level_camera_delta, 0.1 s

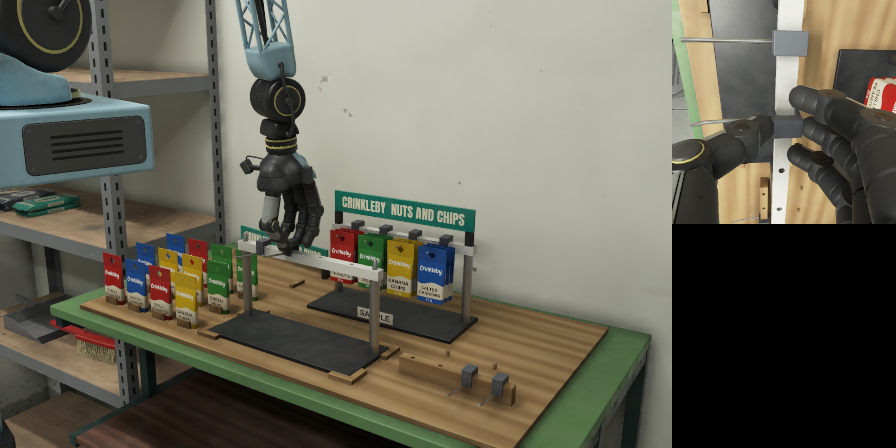R -92 397 1349, 6 99 9, 57 -10 82, 23, tips 0 -21 174, 30 13 176, 0 25 179, -30 15 176. Camera 614, 0 26 96, 100 0 0

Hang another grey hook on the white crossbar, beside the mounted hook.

R500505499500500500486t500506499i500500500m500486496r500500500
